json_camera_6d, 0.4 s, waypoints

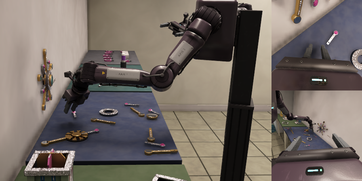R 204 -367 1875, -65 25 -71, -70 -55 45, 110. L -304 88 1418, -43 71 55, 65 -19 74, 30. Base. Camera 539, 3 -96 -27
{"right": {"position": [0.204, -0.367, 1.875], "rotation": [0.280, -0.796, -0.537, -0.702, -0.551, 0.451], "gripper": 0.110}, "left": {"position": [-0.304, 0.088, 1.418], "rotation": [-0.631, -0.675, 0.383, 0.647, -0.186, 0.739], "gripper": 0.030}, "base": [0.000, 0.000, 0.000]}

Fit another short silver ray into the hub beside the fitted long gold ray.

{"right": {"position": [0.204, -0.367, 1.875], "rotation": [0.280, -0.795, -0.538, -0.702, -0.552, 0.450], "gripper": 0.110}, "left": {"position": [-0.301, 0.072, 1.480], "rotation": [-0.331, -0.742, 0.583, 0.910, -0.088, 0.405], "gripper": 0.030}, "base": [0.000, 0.000, 0.000]}
